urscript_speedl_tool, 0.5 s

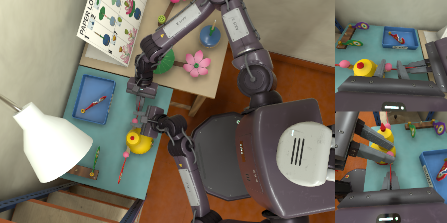R -115 1248 191, -17 72 -67, -97 0 25, 2. L -127 1210 140, -72 67 19, 25 0 97, 32. Base. Camera 1320, 0 99 14, 100 0 0

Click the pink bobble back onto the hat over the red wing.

speedl(in_tool([0.000, 0.000, 0.000, 0.00, 0.00, 0.00]), a=5) # right
rq_move(255) # right
speedl(in_tool([-0.010, 0.020, 0.012, 0.00, 0.00, 0.00]), a=5) # left
rq_move(181) # left
set_base([0.000, 0.000, 0.000])
